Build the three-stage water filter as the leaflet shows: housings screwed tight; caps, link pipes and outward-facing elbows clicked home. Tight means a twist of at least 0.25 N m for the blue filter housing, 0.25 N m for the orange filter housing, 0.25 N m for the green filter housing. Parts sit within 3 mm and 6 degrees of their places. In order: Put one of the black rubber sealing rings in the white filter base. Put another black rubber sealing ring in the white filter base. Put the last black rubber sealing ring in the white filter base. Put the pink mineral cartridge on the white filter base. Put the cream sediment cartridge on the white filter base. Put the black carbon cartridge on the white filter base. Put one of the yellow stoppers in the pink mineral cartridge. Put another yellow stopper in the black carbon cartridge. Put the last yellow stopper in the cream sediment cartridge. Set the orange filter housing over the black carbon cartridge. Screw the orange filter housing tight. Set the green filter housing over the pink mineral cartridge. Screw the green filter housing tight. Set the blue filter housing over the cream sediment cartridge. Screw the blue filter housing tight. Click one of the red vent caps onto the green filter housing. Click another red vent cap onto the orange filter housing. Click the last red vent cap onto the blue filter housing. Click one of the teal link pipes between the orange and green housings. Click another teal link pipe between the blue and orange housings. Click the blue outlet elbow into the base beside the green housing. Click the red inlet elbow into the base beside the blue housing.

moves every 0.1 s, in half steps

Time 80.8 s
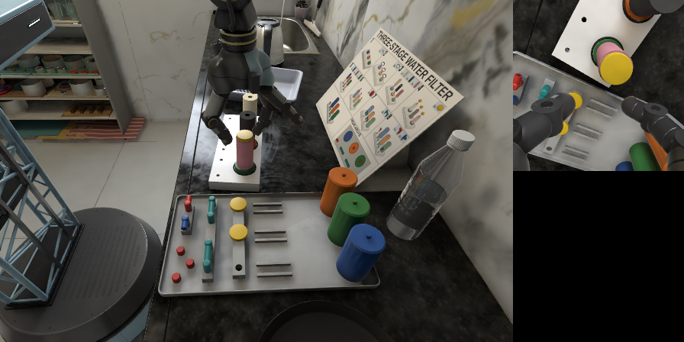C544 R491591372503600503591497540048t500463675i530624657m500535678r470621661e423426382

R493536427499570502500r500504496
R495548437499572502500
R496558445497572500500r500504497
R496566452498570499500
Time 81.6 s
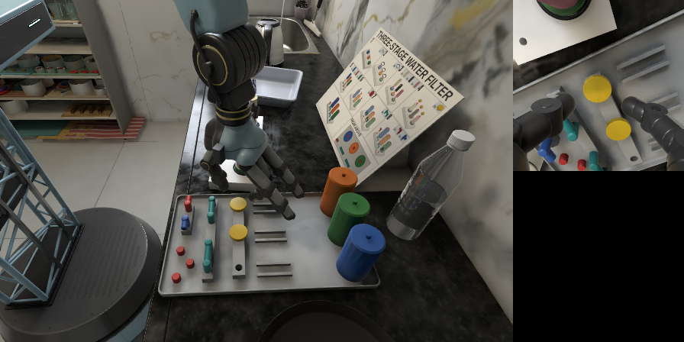C544 R489614354502600499590498457048t500463675i530624657m500535678r470625657e439442381

R498518499
hold
R499500502500500500500
hold
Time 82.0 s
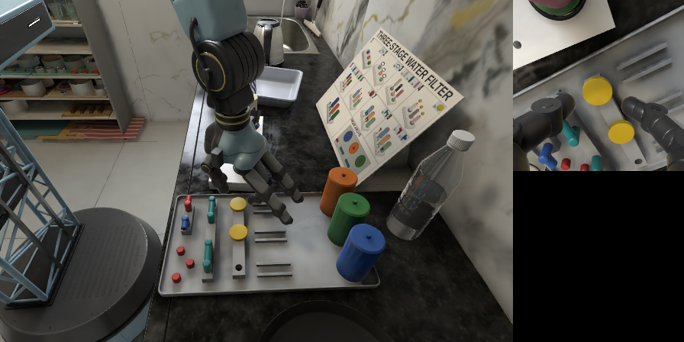C544 R490616354503600499589497455048t500463675i530624657m500535678r470625657e440444381

R500500500
hold
hold
hold
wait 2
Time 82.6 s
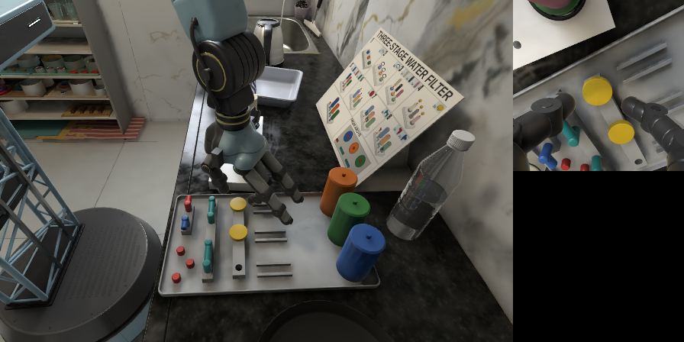C544 R489615354503600499589497455048t500463675i530624657m500535678r470625657e440444381

R500518500
R499536502
R499544502
R500534500
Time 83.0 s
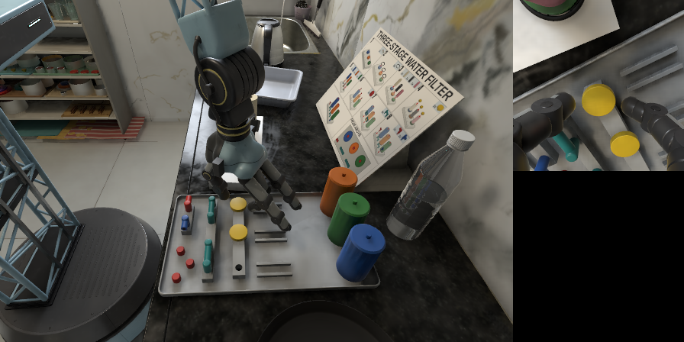C544 R489622354502600499589498455048t500463675i530624657m500535678r470625657e443448380

R500518500
hold
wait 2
Rt500503500m500497500
Rt500504500m500495500
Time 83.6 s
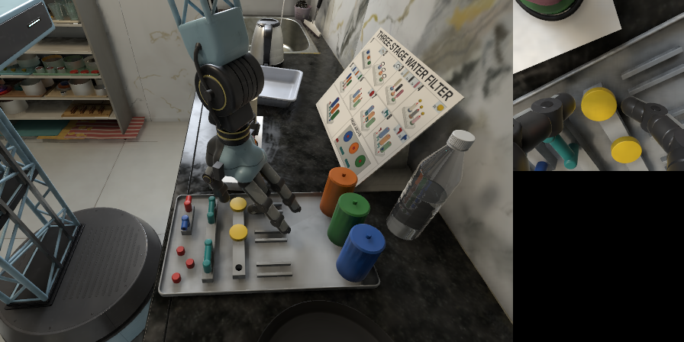C544 R489623354502600499589497455047t500464675i530624657m500534678r470625657e444449379

Rt500504500
Rt500504500m500495500
Rt500504500m500496500
Rt500504500m500496500
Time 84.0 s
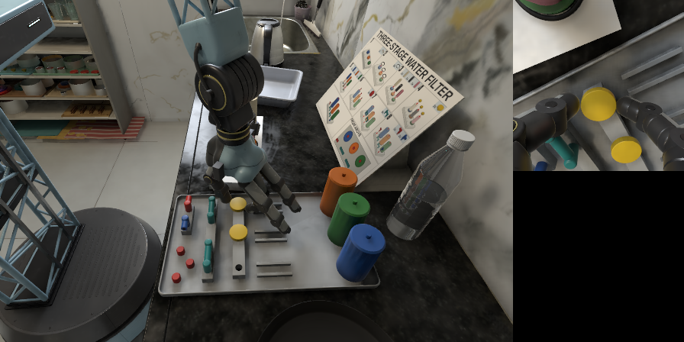C544 R489623354503600499589497455036t500469675i530624657m500528678r470625657e444449379

Rt500504500m500496500
Rt500501500m500501500
Rt500504499i500499501m500492498r500498502
Rt500509497i500493506m500484495r500493506
Rt500514496m500477492
Ri500492506r500492506
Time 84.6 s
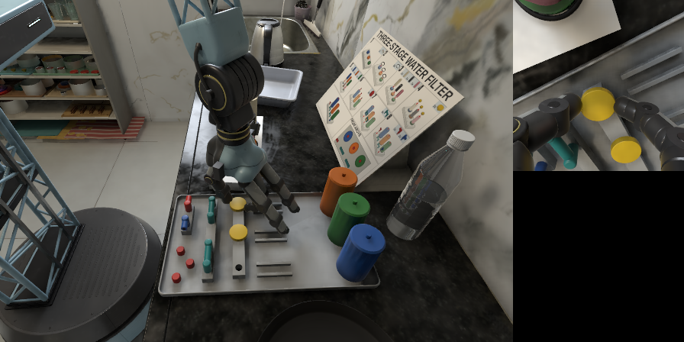C544 R489623354503600499589497455031t500471675i530619661m500525678r470620661e444449379

R497488500500498500500t500514496i500492506r500492506
R499468502i500492506r500492506
R499442507498490499500i500492505m500478492r500492505
R499422520496478499500i500492505r500492505
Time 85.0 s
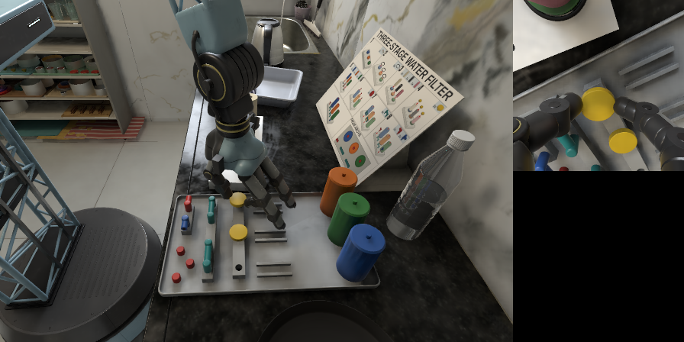C544 R489618354503600499590497458031t500472675i530610668m500525678r470610668e441445380

R500412534494466498500i500492505r500492505
R503412547494458498500i500492505r500492505
R502418557493454496500i500493504r500492504
R503422559493450496500
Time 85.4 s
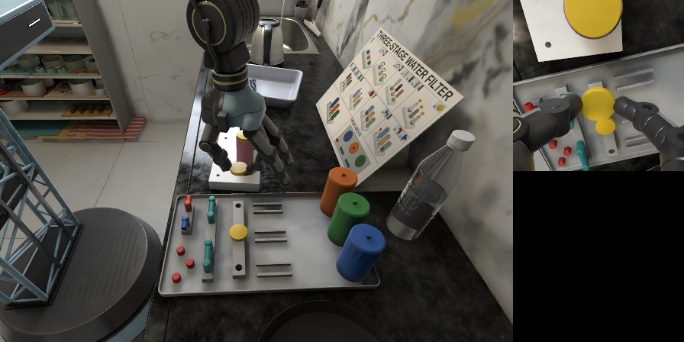C544 R490600362507600496598493484031t500472675i530601674m500525678r470601674e430432388

R500428565493448496500
R502434569494446495500i500498501r500496501
R501446577495446493500
R504456583494446492500
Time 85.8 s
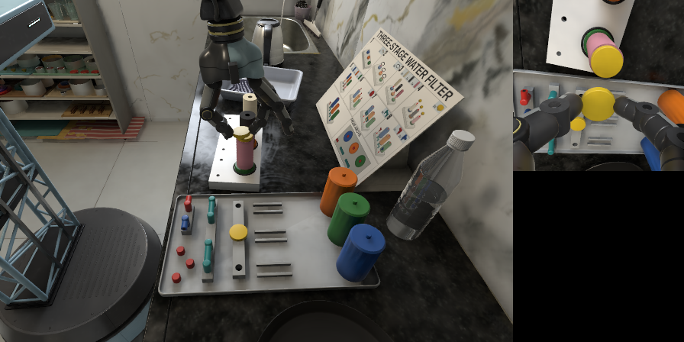C544 R490587376513599495597489521031t500472675i530598675m500525678r470595676e418422394

R504476589495446493500
R506496593496448492500
R506520590498454493500
R504536586499460494500
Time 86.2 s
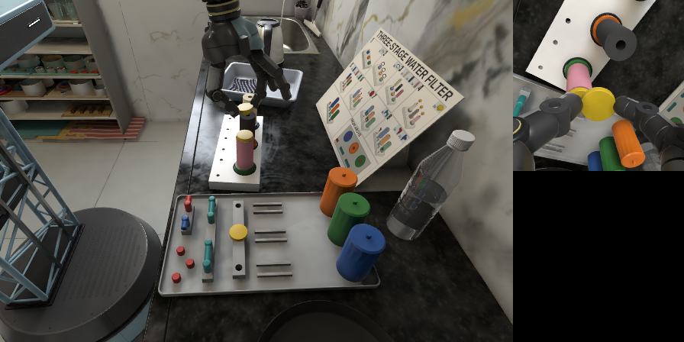C544 R492585395520598497582485555031t500472675i530598675m500525678r470594676e415420398

R503540575499468494500
R502534554501478496500
R502522533501488496500
R500510513501496498500
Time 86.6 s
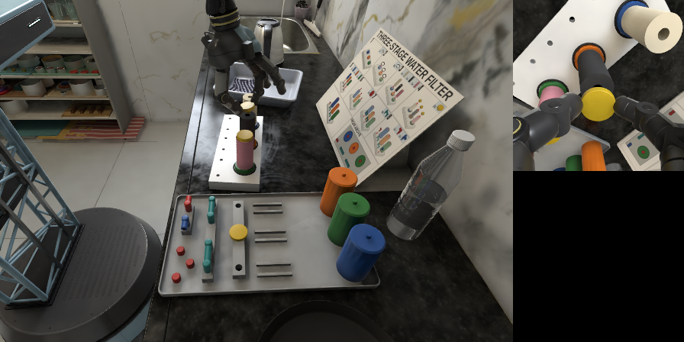C544 R492592406522597500571483568031t500472675i530598675m500525678r470594676e420423401

hold
hold
hold
R501508498
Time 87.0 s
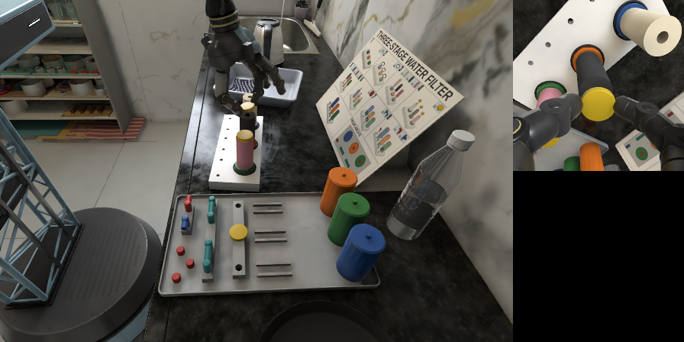C544 R492592407523597501571483568031t500472675i530598675m500525678r470594676e420424401

R501514498
R500514497
R496508499
R493504499502500501500
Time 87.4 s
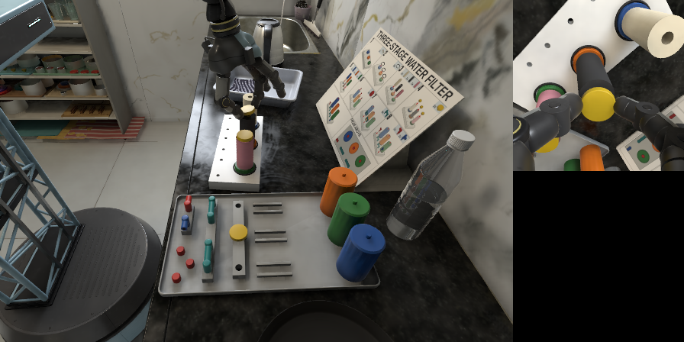C544 R492594407523597501571483568031t500472675i530598675m500526678r470594676e421425401

R494504501502500504500
R503506500502500517500
R508506499500500528500e528522495
R514508499501500530500
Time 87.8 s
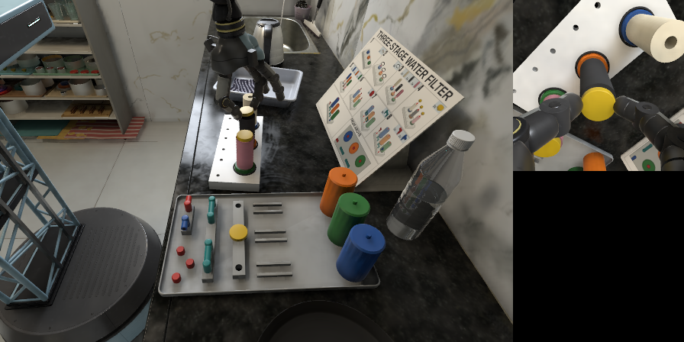C544 R492595407516599502572487568031t500472675i530598675m500525678r470594676e424427399

R512508502501500524500
R506508499501500514500
R501508498
hold
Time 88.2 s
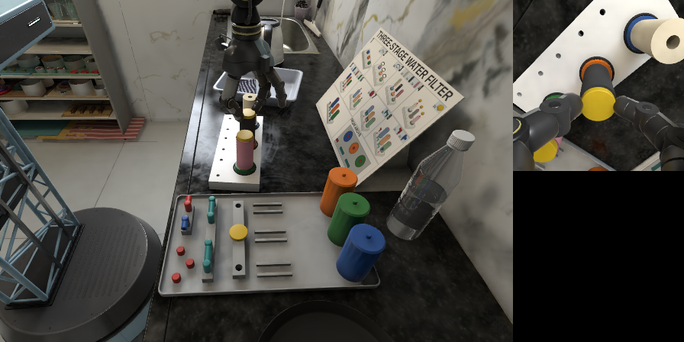C544 R493597407501600502573497568031t500472675i530598675m500525678r470594676e429431398

hold
R500500500t500510497i500499500m500484495
Rt500503499m500494499
R500498500t500499500i500501500m500501500
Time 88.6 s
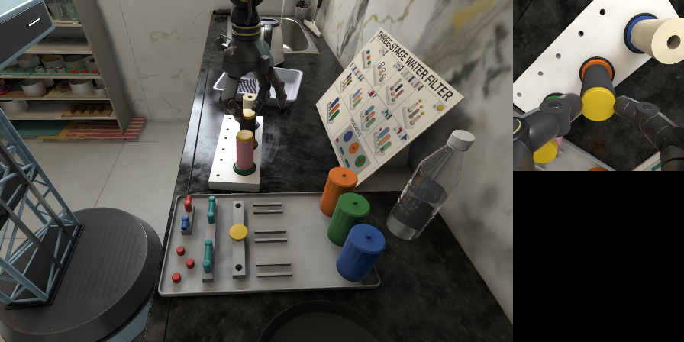C544 R493597407502600502573497568031t500472675i530597676m500526678r470594676e429431398

R500496500i500501500
Rt500499500
Rt500499500m500500499
Rt500497500i500501499m500503500r500502499
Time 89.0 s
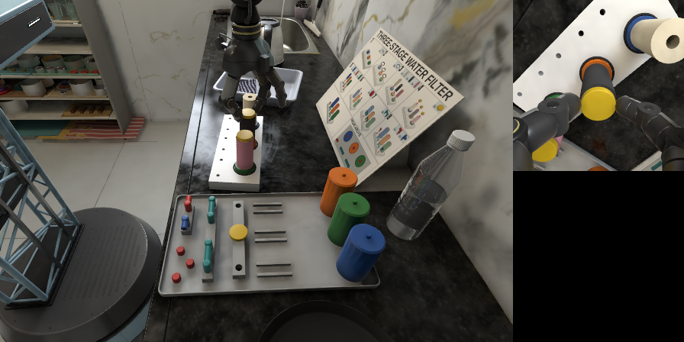C544 R493597407502600502573497568035t500470675i530598676m500528678r470594676e428430398

Rt500492500i500510494m500508500r500511495
Rt500492500i500515491m500508500r500520489
Rt500495500i500519487m500505500
Ri500515489r500515490
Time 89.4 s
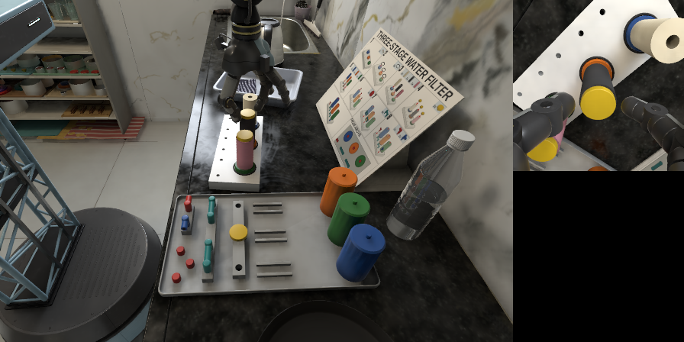C544 R493597407502600502573497568049t500463676i530611667m500535678r470611667e428430398

Ri500512491r500512491
Ri500508494r500510493
Rr500506495
Rr500503497
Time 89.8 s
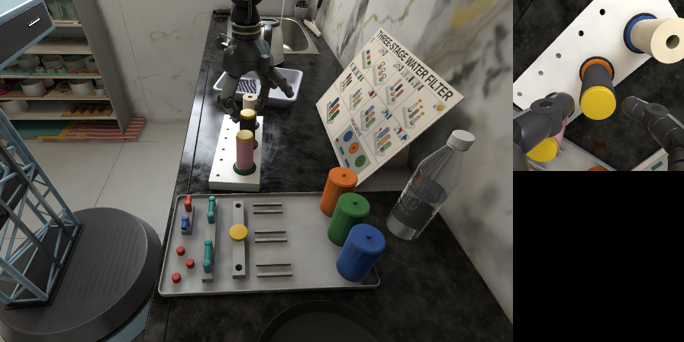C544 R493597407502600502573497568050t500462676i530624658m500535678r470623658e428430398

hold
hold
R501478498t500501500m500498500
R501456496500502500500t500504500i500499501m500493499r500498502
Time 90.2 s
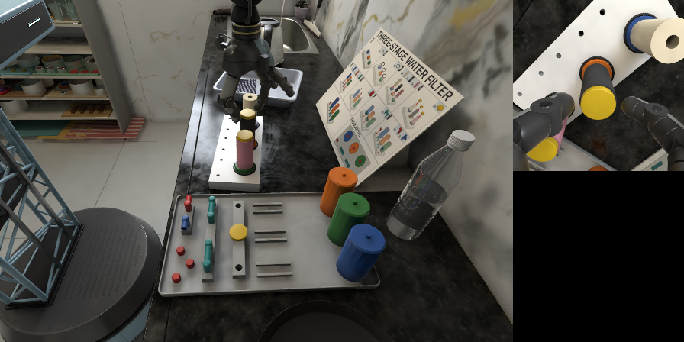C544 R493596407501600502573497568049t500462676i530624657m500535678r470624657e428430398

R499446479500504500500t500501500i500500499m500498500r500501500
R498456459500508500500m500501500
R499476426500512500500i500502498
R498492402500516500500i500503497
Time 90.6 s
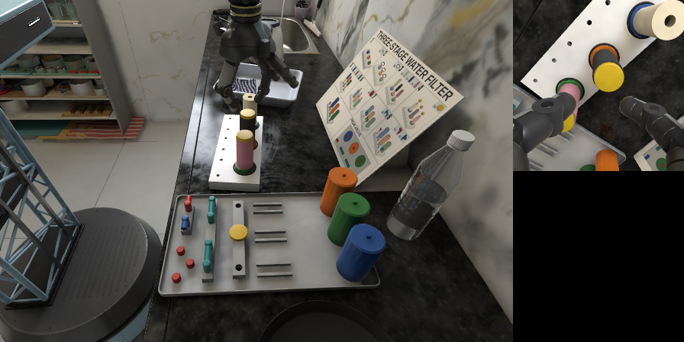C544 R493587399502600502577497564046t500464676i530621661m500533678r470625657e422425394

R495510387500518500500i500503497
R495520384500520500500i500505496
R495530387499522502500i500503497
R497534388499524502500
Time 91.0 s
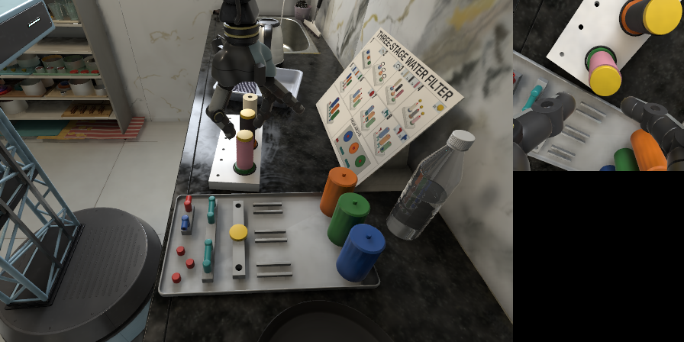C544 R492589379502600502584497555047t500464676i530621660m500534678r470625657e424426382

R496542392500524500500i500504496
R494550394498522499500
R496556395498522499500i500505496
R498560399498520499500i500505496
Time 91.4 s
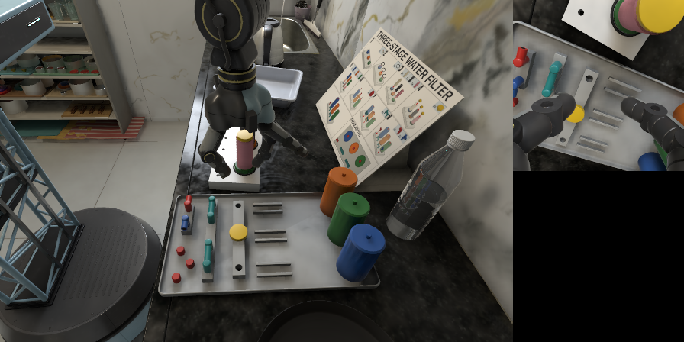C544 R491598357502600501591497541047t500464676i530621661m500534678r470625657e429433371

R497564404500518500500
R497564412498516499500i500501499
R497556435498512499500i500501499e528544463
R499544460498508499500
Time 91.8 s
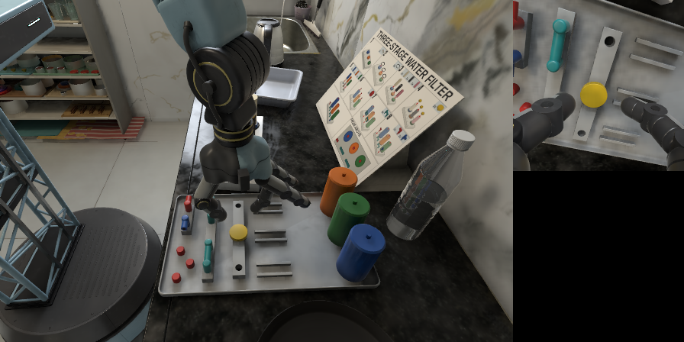C544 R491612337502600501596498528047t500464676i530623658m500534678r470625657e435443360

R500524484
R499510494
hold
hold
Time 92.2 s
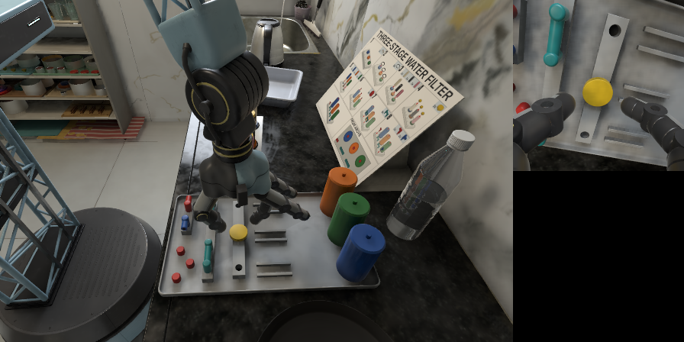C544 R490616335502600501596497526047t500464676i530623658m500534678r470625657e437446358

hold
R500518500
R500534500
R500542500
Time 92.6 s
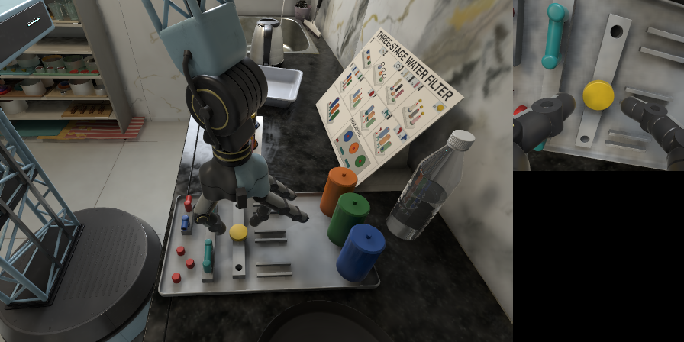C544 R490619335502600501596498526047t500464676i530623658m500534678r470625657e438448358

R500534500
R499520502
hold
R500500500
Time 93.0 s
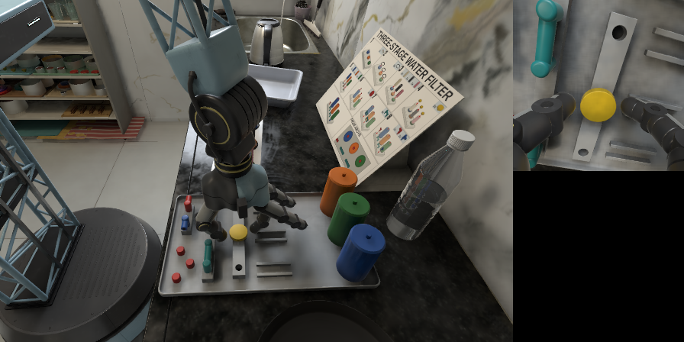C544 R491624335502600501596498526047t500464676i530623658m500534678r470625657e440451357

hold
hold
Rt500503500m500497500
Rt500504500m500496500
Rt500504500
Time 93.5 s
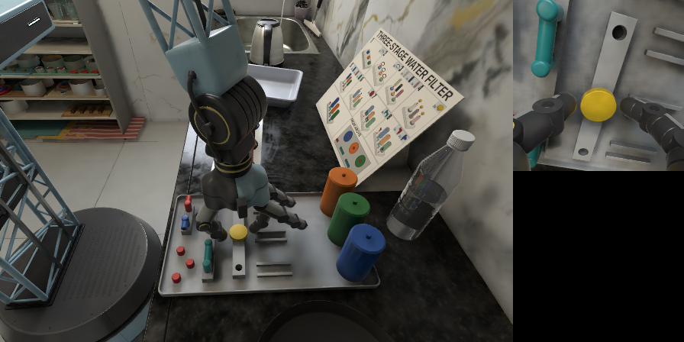C544 R491624335503600501596497526043t500465676i530623658m500532678r470625657e440451357

Rt500504500m500496500
Rt500504500m500496500
Rt500504500
Rt500504500m500496500
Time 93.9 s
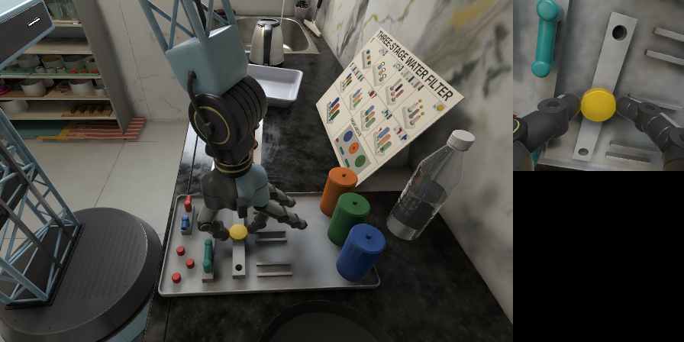C544 R491624335503600501596497526034t500470676i530623658m500528678r470625657e440451357

Rt500499500m500500501
Rt500504499i500500499m500492498r500498502
Rt500510497i500496503m500484495r500494505
Rt500514495i500493506m500479492r500492507
Ri500493506r500492507
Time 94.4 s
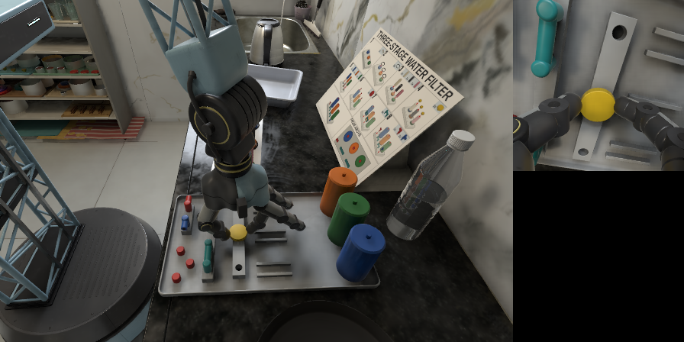C544 R491624335503600501596497526031t500471675i530616664m500526677r470620661e440451357

R500488500t500514496i500494504m500479493r500492506
R500468500500498500500i500495504r500492506
R500444513500494500500i500495503r500493505
R500428531498486499500i500494504r500492505
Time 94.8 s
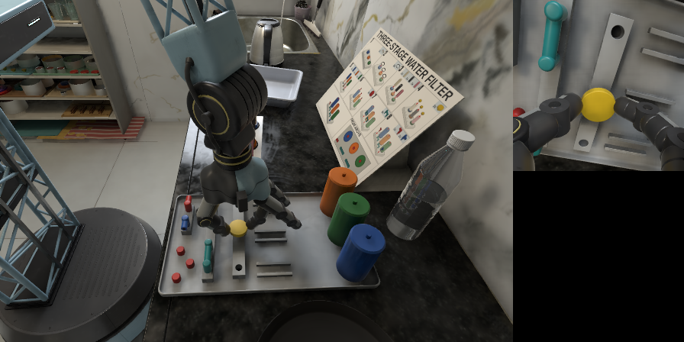C544 R490618336503600501596497528031t500472675i530610669m500526677r470611668e438447358

R503422552496478499500r500495503
R504422568496474499500i500496503r500496502
R502428579496470499500i500498501r500496502
R501434584496466499500i500500499r500495502
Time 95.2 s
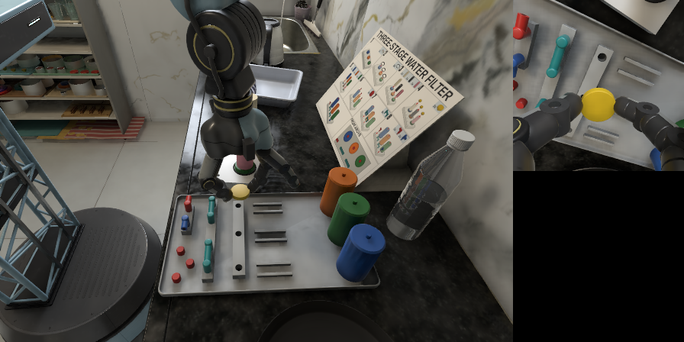C544 R491603348504600498590497544031t500472675i530605672m500526677r470604672e430435368

R501438587494462498500i500503498r500495503
R503444588494462498500r500495502
R502450592495460496500r500495502
R503454593495460496500
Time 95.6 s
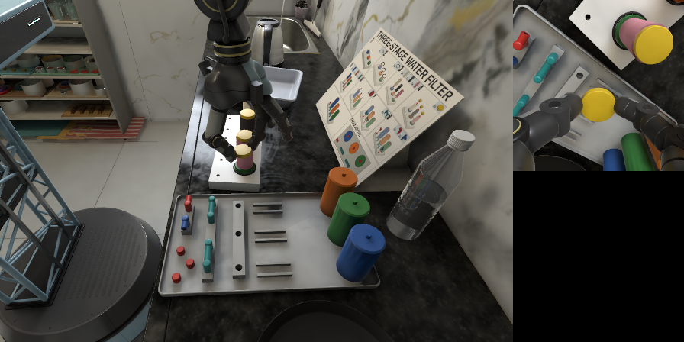C544 R491591366508600496575497567031t500472675i530605672m500526677r470598675e423426379

R503462596495458496500r500497501
R501468599495458496500
R502478601497460495500
R501486602497460495500
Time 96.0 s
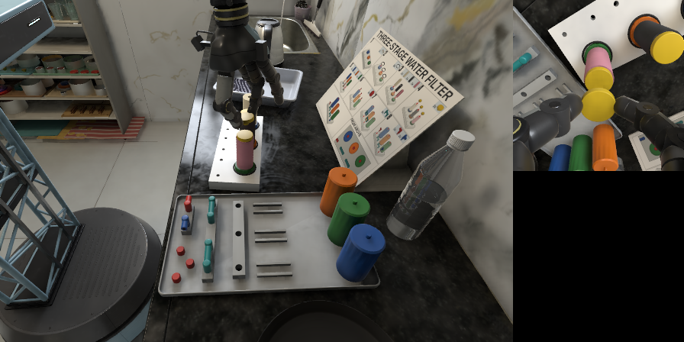C544 R492585383511599495555498583031t500472675i530606672m500526677r470595676e417421388

R503494603497460495500
R503504603499462494500
R503514603499464494500
R501522602499466494500
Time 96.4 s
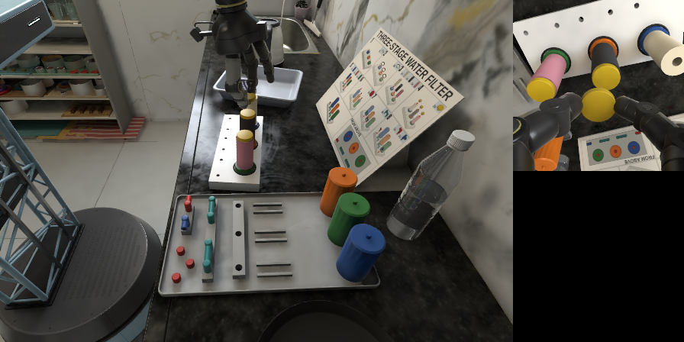C544 R493585406517599498527497596031t500472675i530606671m500526677r470595676e417420396

R501528602499468494500
R502530598499472494500
R502528582501478496500
R502524564500486497500
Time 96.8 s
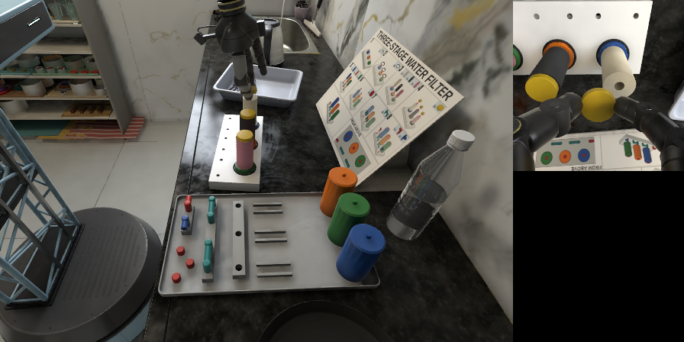C544 R493591426520598501508498600031t500472675i530606671m500526677r470595676e421424406

R501516537501492498500
hold
R502500501
hold
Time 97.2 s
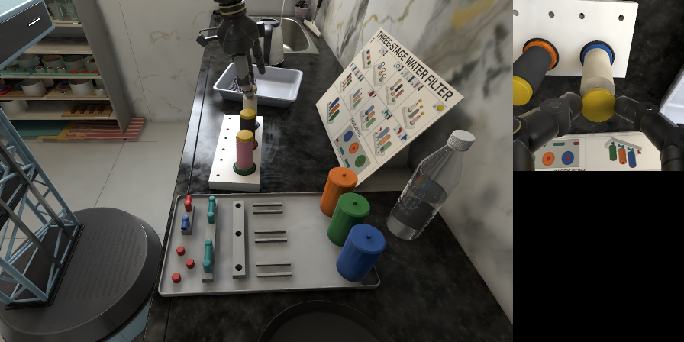C544 R493593431521598502504497600031t500472675i530606671m500526677r470595676e422426409

hold
R498506499
R497512497500500503500
R494512498
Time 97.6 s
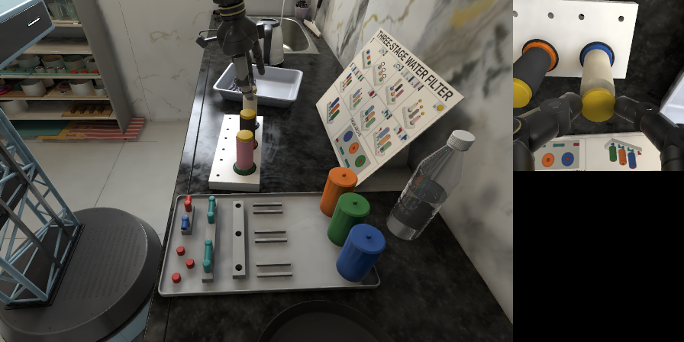C544 R493594430520598502504497600031t500472675i530606671m500526677r470595676e423427409

R493508499
R492504501502500501500
R494502501501500506500e503504497
R504504498500500516500e519514477
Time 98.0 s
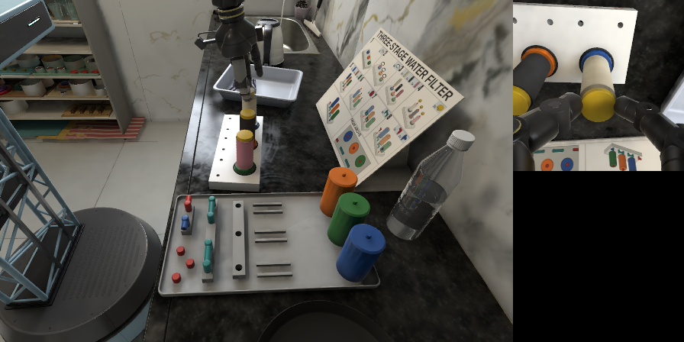C544 R492595430518598502504497600031t500472675i530606671m500526677r470595676e423427408

R511504499501500527500
R514506499501500530500
R511508499502500525500
R504510501501500514500
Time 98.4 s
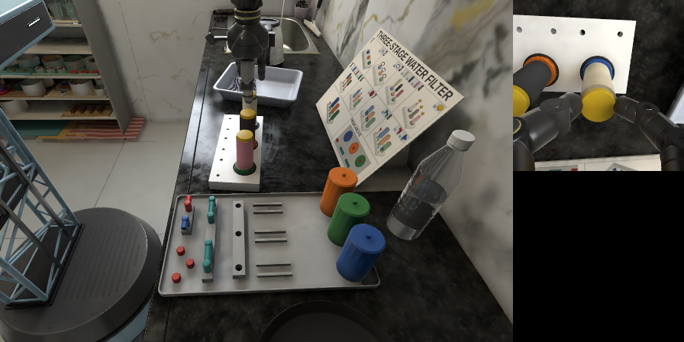C544 R494596430501600503505497600031t500472675i530606671m500526677r470595676e431433401

R501510498
hold
R500502500
hold
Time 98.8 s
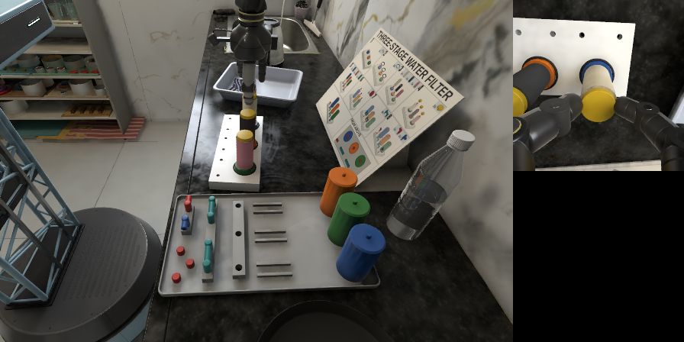C544 R494597430499600503505497600031t500472675i530606671m500526677r470595676e432434400

hold
R500500500t500510497i500501499m500484495
R500498500t500503499m500494498
Rt500499500i500501500m500501500
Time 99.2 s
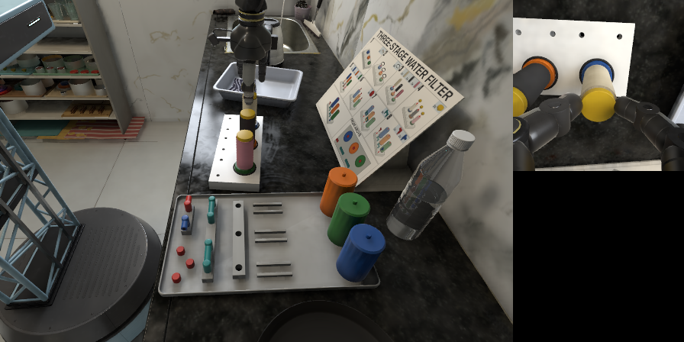C544 R494597430499600503505497600031t500471675i530604673m500526677r470595676e432434400

R500496500
Rt500499500
Rt500499500m500501500
Rt500497500i500499501m500502500
